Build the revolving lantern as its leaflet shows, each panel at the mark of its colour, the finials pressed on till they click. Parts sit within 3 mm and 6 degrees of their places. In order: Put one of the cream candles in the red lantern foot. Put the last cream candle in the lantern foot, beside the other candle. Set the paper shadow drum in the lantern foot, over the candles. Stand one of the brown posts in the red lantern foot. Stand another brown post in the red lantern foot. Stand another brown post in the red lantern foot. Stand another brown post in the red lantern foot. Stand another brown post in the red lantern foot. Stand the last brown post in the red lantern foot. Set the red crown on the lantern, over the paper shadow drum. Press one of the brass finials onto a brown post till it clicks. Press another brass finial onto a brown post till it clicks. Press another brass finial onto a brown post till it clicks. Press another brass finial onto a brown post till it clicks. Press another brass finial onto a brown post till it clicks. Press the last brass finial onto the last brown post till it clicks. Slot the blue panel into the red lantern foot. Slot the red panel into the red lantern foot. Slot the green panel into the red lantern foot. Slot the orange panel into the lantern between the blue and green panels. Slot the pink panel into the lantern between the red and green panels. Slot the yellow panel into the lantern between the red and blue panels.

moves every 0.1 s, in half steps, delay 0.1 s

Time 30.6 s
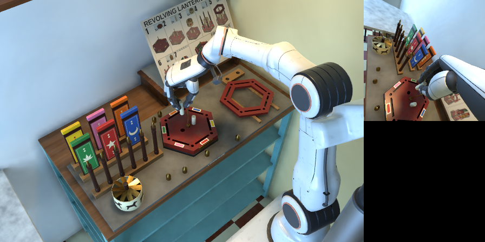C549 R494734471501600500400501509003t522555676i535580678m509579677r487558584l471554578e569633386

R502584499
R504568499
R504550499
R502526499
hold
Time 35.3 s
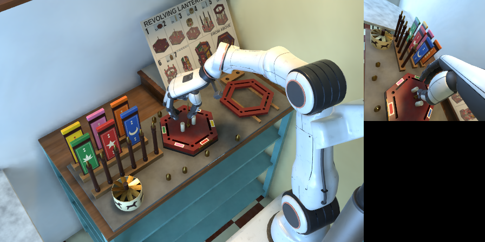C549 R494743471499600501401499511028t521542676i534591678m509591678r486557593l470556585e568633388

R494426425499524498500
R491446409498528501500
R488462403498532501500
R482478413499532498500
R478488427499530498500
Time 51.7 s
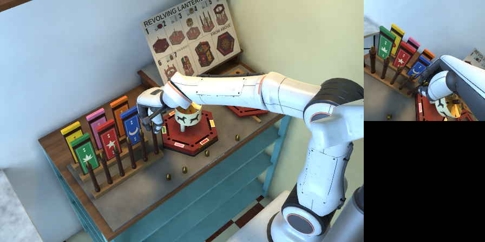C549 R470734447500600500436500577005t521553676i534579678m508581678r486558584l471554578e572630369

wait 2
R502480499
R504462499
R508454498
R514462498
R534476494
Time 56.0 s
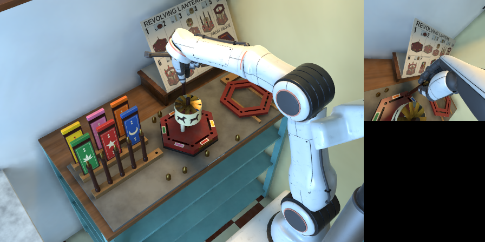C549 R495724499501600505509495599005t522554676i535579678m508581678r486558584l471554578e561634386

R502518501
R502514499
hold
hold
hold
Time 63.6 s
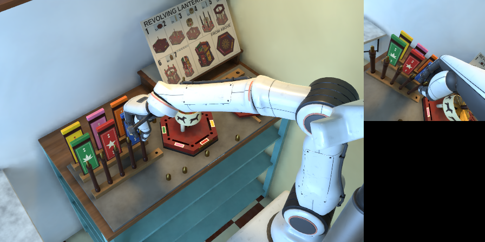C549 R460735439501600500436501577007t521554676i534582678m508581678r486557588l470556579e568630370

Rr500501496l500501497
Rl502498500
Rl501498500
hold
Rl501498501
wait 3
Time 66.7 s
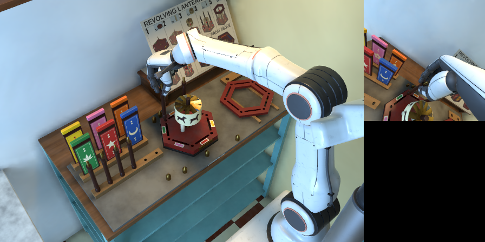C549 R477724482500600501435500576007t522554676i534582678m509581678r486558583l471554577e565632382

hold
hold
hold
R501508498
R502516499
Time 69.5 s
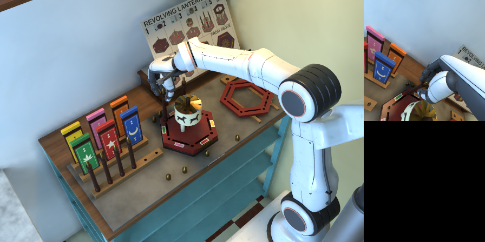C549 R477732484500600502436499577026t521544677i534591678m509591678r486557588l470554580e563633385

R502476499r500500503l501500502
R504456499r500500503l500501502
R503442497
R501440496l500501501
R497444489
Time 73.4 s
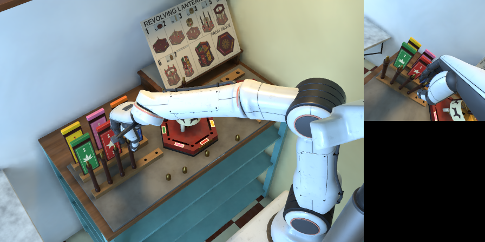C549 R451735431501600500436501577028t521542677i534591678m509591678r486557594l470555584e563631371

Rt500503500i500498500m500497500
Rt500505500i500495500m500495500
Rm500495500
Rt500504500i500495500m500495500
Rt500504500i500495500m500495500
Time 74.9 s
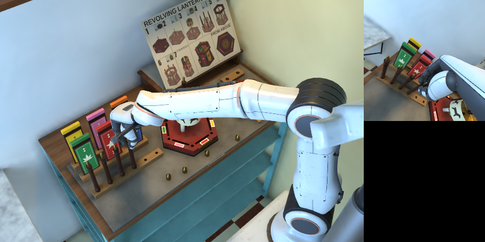C549 R451735431501600500436501577006t522553676i534581678m509580677r486557588l470557579e563631371

Rm500490496r500501496l500501497
hold
Ri498488496r500501497l501498500
Rl501498500
Rl501498500
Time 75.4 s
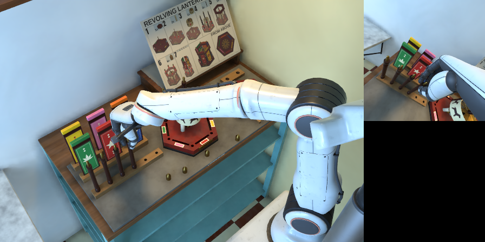C549 R451735431501600500436501577006t522553676i534581678m509580678r486558583l470556576e563631371

Ri497489496l502498501
hold
hold
hold
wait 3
R502480499
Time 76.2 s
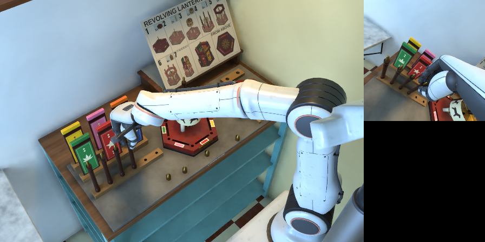C549 R451735431501600500436501577006t522553676i534580678m509580678r486558583l471554577e563631371

R502464501
R507458504
R516468510
R522478516
R525492520
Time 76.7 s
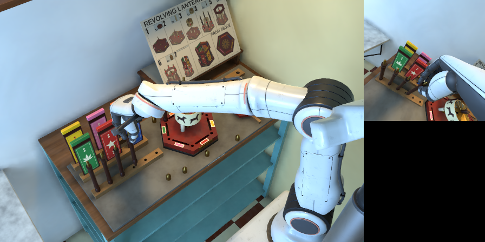C549 R453727433501600501436500577006t522553676i534580678m509580678r486558583l471554577e566631370

R519500513
hold
hold
hold
R525494505
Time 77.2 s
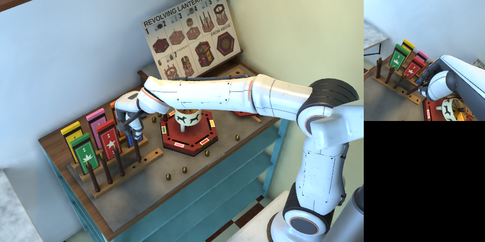C549 R455727435501600500436501577006t522553676i534580678m509580678r486558583l471554577e568630370

R551490510
R578486516
R594484522
R603484523502500499500
R603484523
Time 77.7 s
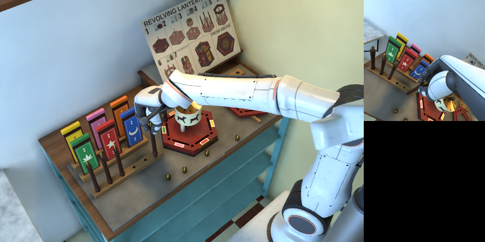C549 R473724439501600500436500577006t522553676i534580678m509580678r486558583l471554577e579629364

R603484523
R603484523
R604484525499502498500
R602482532
R593482545501500498500
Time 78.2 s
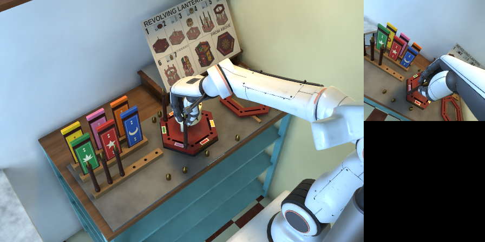C549 R500720445499600501436499577006t522553676i534580678m509580678r486558583l471554577e593632350

R584482558
R567484576
R548484590
R526488601
R510490603502500499500
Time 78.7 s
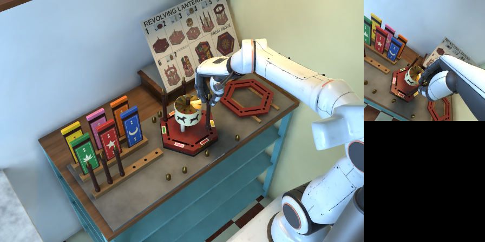C549 R518715464500600501436499576006t522553676i534580678m509580678r486558583l471554577e587631348

R499494602
R498500597
R496520576
R497538553
R498544530
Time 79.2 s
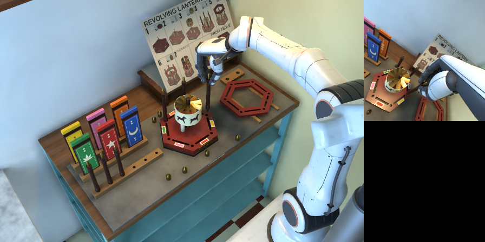C549 R518717488500600500435500576006t522553676i534580678m509580678r486558583l471554577e577630370

R501538510
R500522500
hold
hold
hold
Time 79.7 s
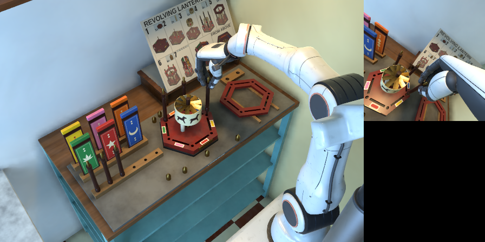C549 R518724491500600502436499576006t522553676i534580678m509580678r486558583l471554577e576630375

hold
hold
hold
R499500498
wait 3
R500506500
R501514502
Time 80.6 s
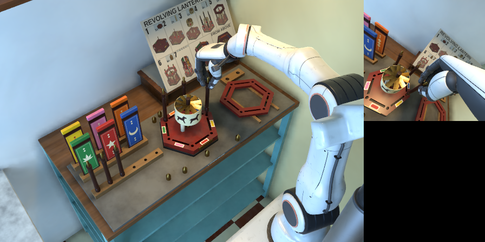C549 R517724491500600502436498576006t522553676i534580678m509580678r486558583l471554577e576630375

R502518501
R502514499
R501506498501502502500
hold
R502496499500500500500
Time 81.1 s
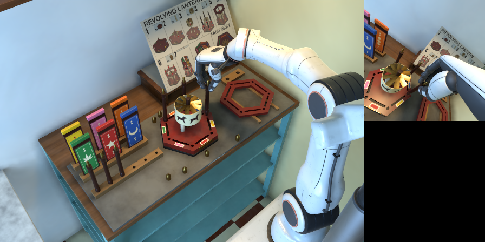C549 R517728491499600502436498577006t522553676i534580678m509580678r486558583l471554577e575630376

hold
hold
R499506498
R499514498
R501518498
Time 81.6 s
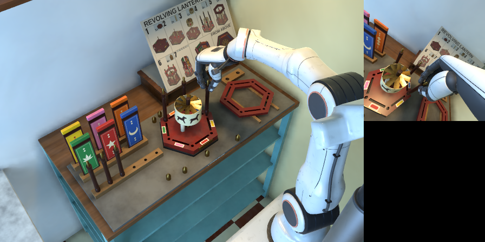C549 R517728491499600502436498577006t522553676i534580678m509580678r486558583l471554577e575630376

R502514499
R502508499
hold
hold
hold
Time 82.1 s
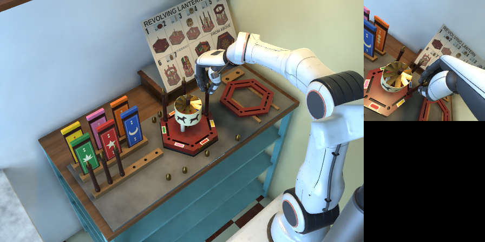C549 R517732491499600502436498577006t522553676i534580678m509580678r486558583l471554577e575630377

Rt501510497i499494498m500495498l500500501
R499496498t499500500i500499500m500499500l500500501
Rt500499500i500501500m500501500l501500500
Rt500499500i500502500m500502500l501500500
R502498499t500499500i500502500m500502500
Rt500498500i500503500m500503500
Rt500491500i500509500m500510500r500499503l500500502
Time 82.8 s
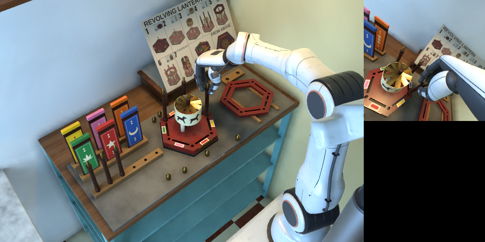C549 R517731491499600502436498577011t522550677i535583678m509582678r486558583l470554577e575630377

Ri499508500m500508500r500497504
Rt500494500i499505500r500499508l500501505
Rl500501505
R502496499r500501505
R502476499
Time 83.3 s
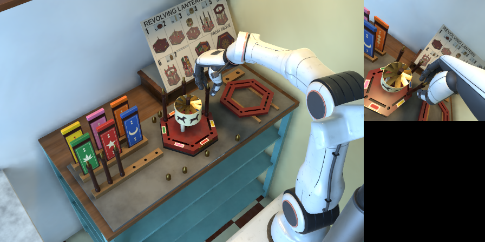C549 R517731491499600502436498577028t521542677i534591678m509591678r486556590l470555582e575630377

R501454498r500500502l501501502
R499438498
R499434496
R488444489
R474460476
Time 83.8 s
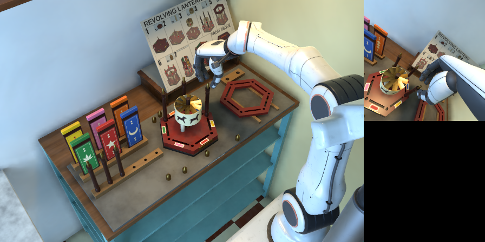C549 R517720491499600502436498577028t521541677i534591678m509591678r486557594l470556585e576630373

R451482456
R433498437
R422506427
R420508428
R419508426
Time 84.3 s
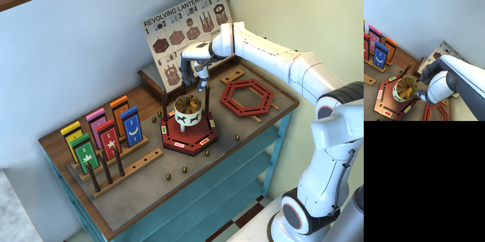C549 R503715478500600502436498577028t521541677i534591678m509591678r486557594l470556585e578629367

R419508424498500501500
R419508426
R420508428498498501500
R419508426
R419508426
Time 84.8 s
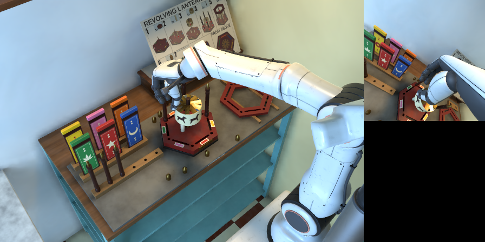C549 R481718459501600502436499577028t521541677i534591678m509591678r486557594l470556585e578629366

R421508426496500501500
R421508426
R419508426
R420508428
R422506429
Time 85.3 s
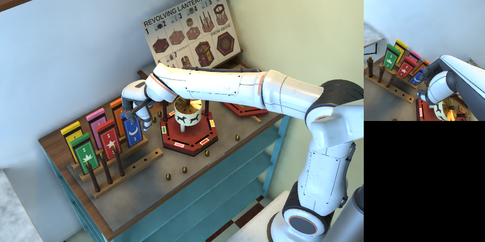C549 R459720439501600501436500577028t521541677i534591678m509591678r486557594l470556585e571630369

R430506433
R447506449
R465502467
R485500484
hold
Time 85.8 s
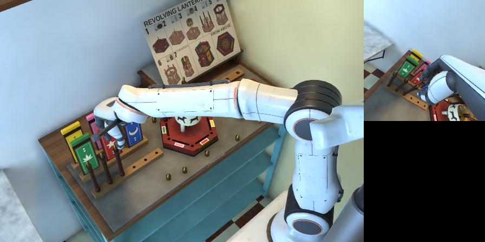C549 R441722424501600501436500577028t521541677i534591678m509591678r486557594l470556585e561631370

R504498501
hold
hold
hold
hold
R505498503
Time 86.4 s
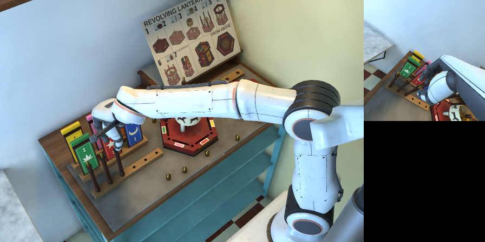C549 R441722423501600501436500577028t521541677i534591678m509591678r486557594l470556585e561632370

hold
hold
hold
R502514501
R502530501
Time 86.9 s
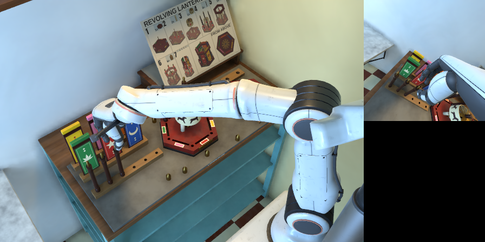C549 R441722423501600501436500577028t521541677i534591678m509591678r486557594l470556585e561631370

R502542501499500498500
R502542501
R502536499
R504528499
R504514501
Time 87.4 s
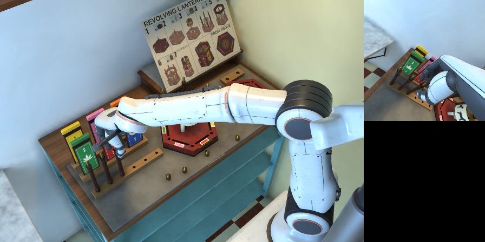C549 R441733423502600501436501577028t521541677i534591678m509591678r486557594l470556585e558632371

hold
hold
R502498499
Rt500503500i500496500m500497500
Rt500505500i500494500m500495500
Rt500505500i500494500m500495500
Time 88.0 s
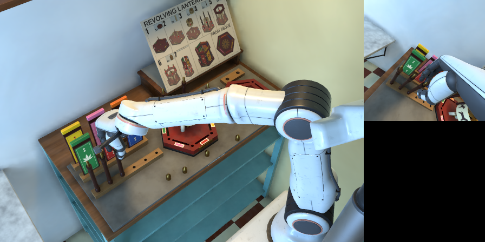C549 R441735423502600501436500577025t522543677i534589678m509589678r486557594l470556585e557633371

Rt500504500i500494500m500494500
Rt500504500i500494500m500494500
Rt500504500i500494500m500494500
Rt500504500i500494500m500494500
Rt500501499i500498499m500499499
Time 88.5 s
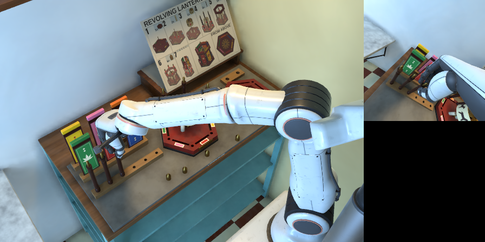C549 R441734423502600501436500577010t522549677i534580679m509581679r486557594l470556585e557633371

Rt500509497i499496498m500496497r499501498l500500498
Rt501518494i498493497m500493496r500500496l500500496
Rt502523492i497489496m499490495r500500496l501500496
Rt502521493r500500496l501501496
Rt502521493m499490495r500500496l501501496
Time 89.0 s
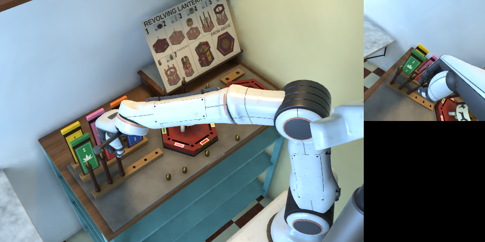C549 R441735423502600501436500577007t521551676i534579678m509579677r486557590l470556581e557633371

Ri498489496r500500496
Rm500490496r500501496l500501497
Rr500501497l502498500
Rl502498500
hold
Rr499500499l501498501
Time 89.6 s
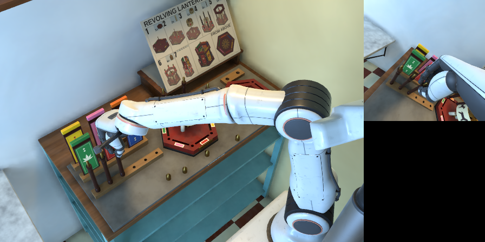C549 R441734423501600501436500577006t521551676i534578678m509579678r487557584l471555577e557633371

hold
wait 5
R502480499
R504462501
R510458505
R516468510
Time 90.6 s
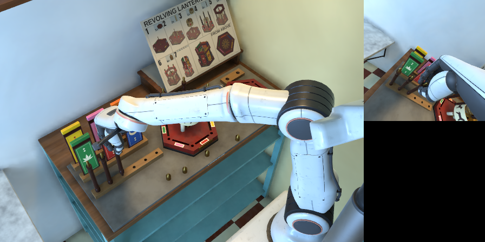C549 R441729424501600501436500577006t521551676i534578678m509579678r486557584l471554578e559632371

R522480516
R525490520
R519498513
hold
R502498501
